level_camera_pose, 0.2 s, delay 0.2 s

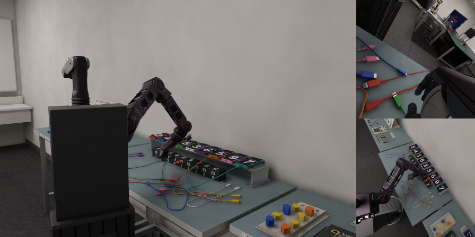R -51 473 1466, 0 100 0, -93 0 -37, 8, tips 15 25 91, 14 55 92, 5 36 62, -8 34 55, -18 33 50. Base. Camera 569, 0 17 99, 100 -1 0
R487618617500600500407500463008t500500500i500500500m500500500r500500500l500500500 B500500500

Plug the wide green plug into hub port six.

R480627620500600500400500504008l501500499
